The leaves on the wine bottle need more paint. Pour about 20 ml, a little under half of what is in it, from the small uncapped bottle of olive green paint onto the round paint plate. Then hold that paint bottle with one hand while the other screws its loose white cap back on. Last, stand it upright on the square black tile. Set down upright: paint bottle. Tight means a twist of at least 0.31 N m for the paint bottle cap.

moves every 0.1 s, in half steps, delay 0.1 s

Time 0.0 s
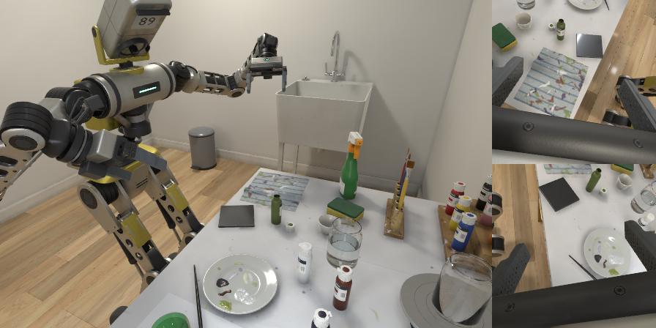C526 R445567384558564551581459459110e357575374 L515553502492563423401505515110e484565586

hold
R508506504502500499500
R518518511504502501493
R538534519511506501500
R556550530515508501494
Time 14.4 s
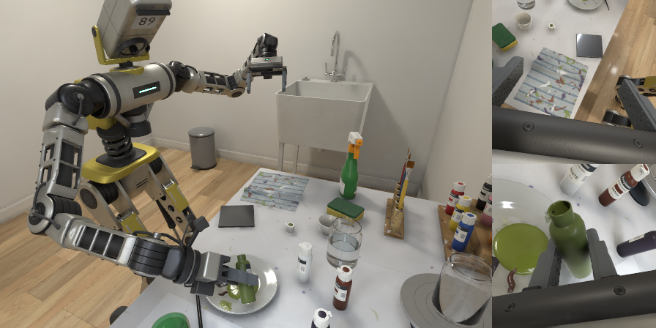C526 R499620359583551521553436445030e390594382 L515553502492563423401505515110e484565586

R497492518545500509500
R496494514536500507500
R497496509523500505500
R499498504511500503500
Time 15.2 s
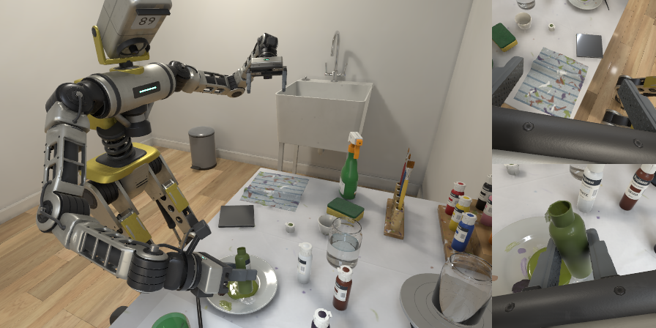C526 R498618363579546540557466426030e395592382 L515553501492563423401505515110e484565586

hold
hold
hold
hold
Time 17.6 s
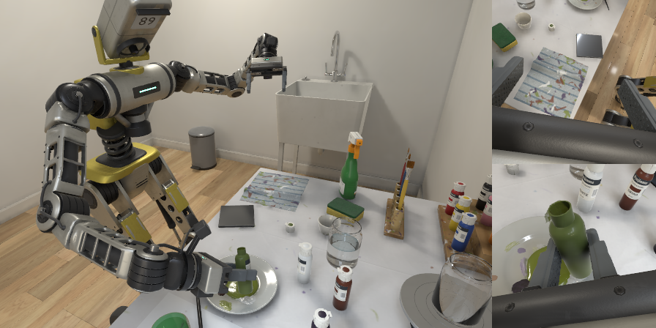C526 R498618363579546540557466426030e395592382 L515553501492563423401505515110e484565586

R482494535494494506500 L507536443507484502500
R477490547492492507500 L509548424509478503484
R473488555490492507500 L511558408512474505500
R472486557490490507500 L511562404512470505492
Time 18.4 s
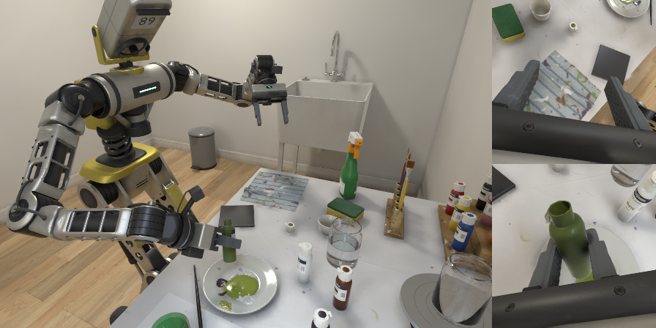C526 R488614382570559540568462437029e381590379 L519574469511574434402500483076e495572563

R473496553490492507500 L509570417509476503500
R475504552490492507500e485500500 L509576424507480502494
R476510550492492507500 L508582428507484502500
R476512550492492507500 L508584432505486503494
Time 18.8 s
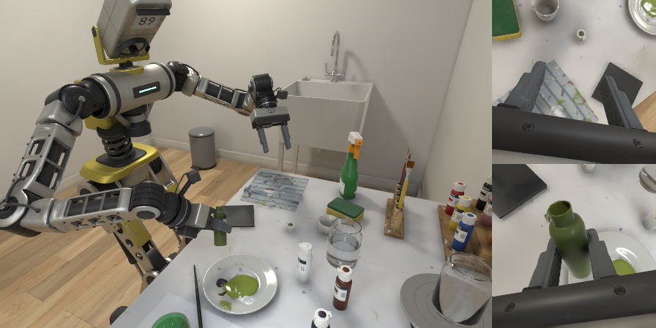C526 R482613394563567540574462445029e376589378 L521589450521579443406499465063e497577546

R475516548490492509500 L508584432505486503500
R475516548490492507500 L508586434505488503494
R477514545492492507500 L507582437505488503500
R478512543494492506500 L505576444504488501500
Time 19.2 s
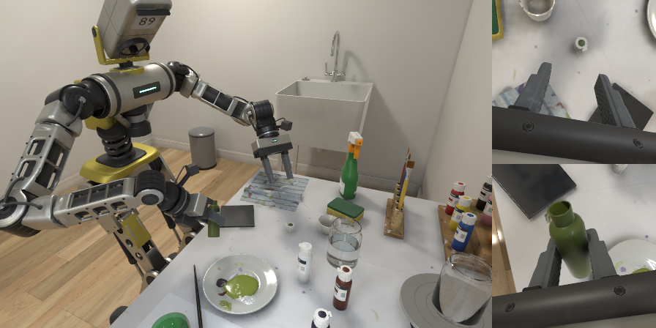C526 R477617405557573538580463452029e374589378 L523607435524582448410499456051e495582531

R485508532496494506500 L505558456504490501500
R490506522497496503500 L503540472
L502518487
L499508498500498500500
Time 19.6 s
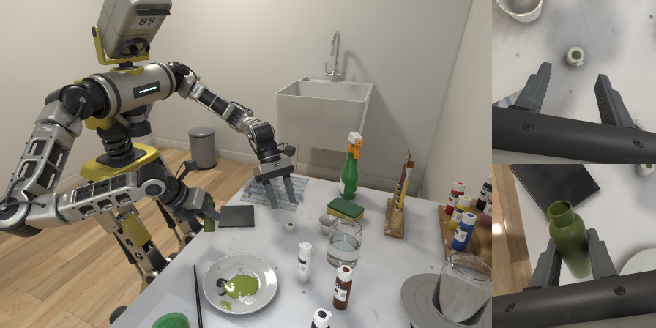C526 R473619412553576537583464457029e374589379 L524620425527584452413500451051e491584520

R500500500
hold
R500500500498500501500
hold
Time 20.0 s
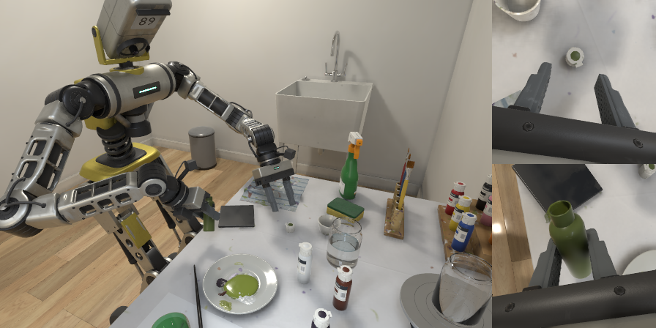C526 R473619412552576538583464458029e374589379 L524621425527584453413500450051e491585520

hold
hold
hold
hold
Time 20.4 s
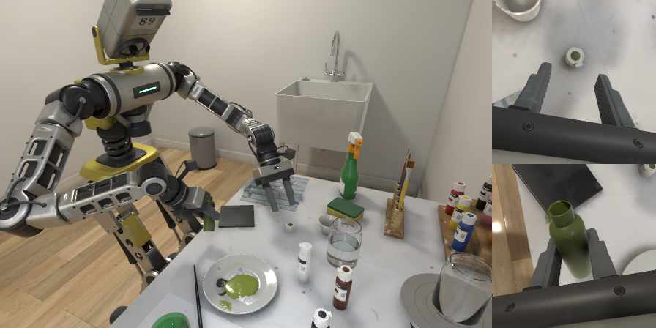C526 R473619412552577537583464458029e374589379 L524621425527584453413500450051e491585520

hold
hold
hold
hold
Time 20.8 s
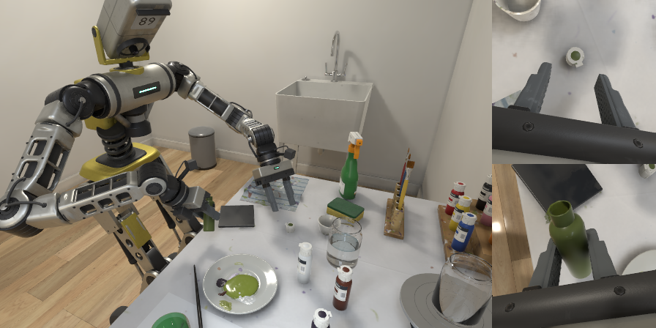C526 R473619412552577537583464458029e374589379 L524621425527584453413500450051e491585520

hold
hold
hold
hold
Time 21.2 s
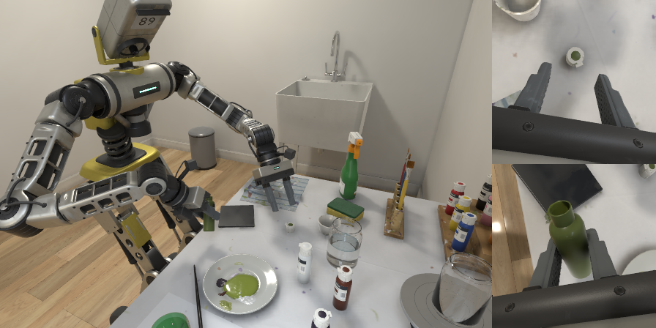C526 R473619412552577537583464458029e374589379 L524621425527584453413500450051e491585520

hold
hold
hold
hold
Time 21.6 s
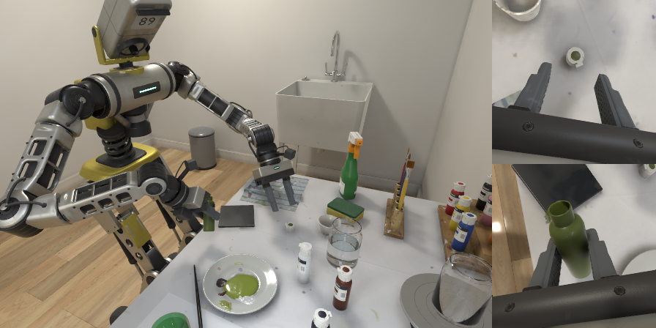C526 R473619412552577537583464458029e374589379 L524621425527584453413500450051e491585520

hold
hold
hold
hold
